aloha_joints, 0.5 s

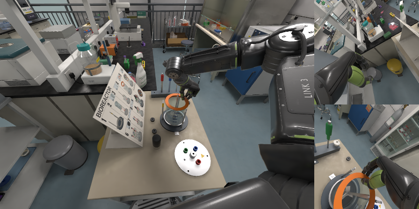R joints 117 35 -128 99 84 -93 136, 497 -286 171, -3 1 -100, 17 -98 -1, 10, tips 15 31 125, 24 56 125, 6 56 126, -10 43 56, -22 42 51. L joints 94 69 -42 103 82 -109 27, 424 387 425, 0 1 -100, -100 0 0, 32, tips 15 -23 124, 21 -71 125, 4 -70 125, -12 -71 121, -27 -72 109. Torso joints 463. Base. Head -15 46. Camera 101 -19 583, 67 -18 -72, -26 -97 0
[1.644, 1.201, -0.738, 1.789, 1.424, -1.895, 0.469, 0.33, 0.015, -0.023, 0.124, 0.021, -0.071, 0.125, 0.004, -0.070, 0.125, -0.012, -0.071, 0.121, -0.027, -0.072, 0.109, 2.039, 0.618, -2.241, 1.726, 1.473, -1.619, 2.379, 0.10, 0.015, 0.031, 0.125, 0.024, 0.056, 0.125, 0.006, 0.056, 0.126, -0.010, 0.043, 0.056, -0.022, 0.042, 0.051, 0.463, 0.000, 0.000, 0.000, -0.260, 0.803]

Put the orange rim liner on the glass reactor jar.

[1.647, 1.197, -0.739, 1.784, 1.422, -1.898, 0.468, 0.33, 0.016, -0.024, 0.124, 0.021, -0.071, 0.125, 0.004, -0.070, 0.125, -0.012, -0.071, 0.121, -0.027, -0.073, 0.109, 2.003, 0.634, -2.201, 1.724, 1.446, -1.643, 2.380, 0.12, 0.015, 0.029, 0.125, 0.024, 0.058, 0.125, 0.006, 0.058, 0.126, -0.010, 0.043, 0.056, -0.021, 0.041, 0.051, 0.462, 0.000, 0.000, 0.000, -0.257, 0.803]
